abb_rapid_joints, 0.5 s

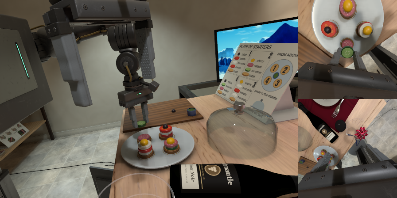R joints 137 31 -115 122 -69 34 -141, 431 -213 305, 0 0 -100, -64 -77 0, 110. L joints 102 19 -111 122 -70 1 137, 422 137 88, 0 0 -100, -81 -58 0, 37. Torso joints 802. Base. Camera 464 -451 349, 0 95 -30, 99 -5 -15
T_ROB_R: MoveAbsJ [137.0,30.6,-114.7,122.0,-69.4,34.2,-141.1], vmax, fine, tool0;
T_ROB_R: g_MoveTo 110.0;
T_ROB_L: MoveAbsJ [102.1,19.0,-110.9,122.0,-69.8,1.0,136.6], vmax, fine, tool0;
T_ROB_L: g_MoveTo 37.2;
Set_torso [802.2];
Set_base [0.0,0.0,0.0];

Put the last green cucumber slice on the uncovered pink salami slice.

T_ROB_R: MoveAbsJ [137.0,30.6,-114.7,122.0,-69.4,34.2,-141.0], vmax, fine, tool0;
T_ROB_L: MoveAbsJ [97.8,18.5,-112.7,119.8,-68.8,-3.3,134.7], vmax, fine, tool0;
T_ROB_L: g_MoveTo 34.3;
Set_base [0.1,0.0,0.0];
